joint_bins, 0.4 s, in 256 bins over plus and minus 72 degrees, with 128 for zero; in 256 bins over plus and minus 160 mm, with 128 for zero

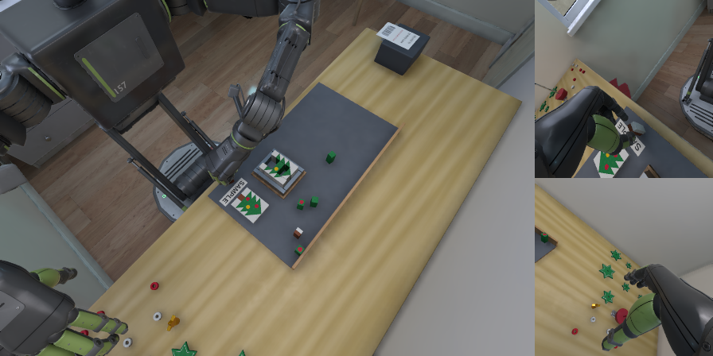R joints 90 64 -52 105 -104 97 -145, 479 -335 273, 0 0 -100, 100 0 0, 96, tips 15 -12 123, 21 106 124, 4 106 125, -13 107 122, -28 104 102. L joints 94 26 -98 98 121 -57 -53, 395 -19 68, 1 -1 -100, 39 92 0, 11, tips 15 -29 124, 15 -65 126, 6 -43 74, -10 -40 66, -21 -39 59. Torso joints 375. Base. Camera 673 -151 672, -28 28 -92, 77 64 -4

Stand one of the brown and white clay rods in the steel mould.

128 128 128 128 128 128 128 255 128 128 128 128 128 128 128 128 128 128 128 128 128 128 128 127 127 127 127 127 128 128 28 128 128 128 128 128 128 128 128 128 128 128 128 128 128 128 128 128 128 128
